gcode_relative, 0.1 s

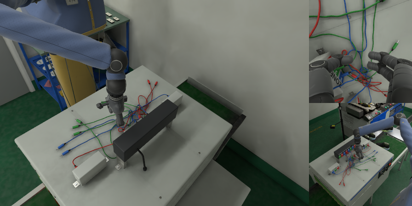R 786 -275 70, -16 8 -98, -91 38 18, 36, tips 0 -30 159, 15 29 160, -15 29 160. Base. Camera 1302 -660 887, -41 54 -74, 73 68 9

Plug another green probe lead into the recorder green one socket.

G91 G1 X-7.7 Y2.2 Z0.5 A-0.3 B-0.6 C10.0 S36.2
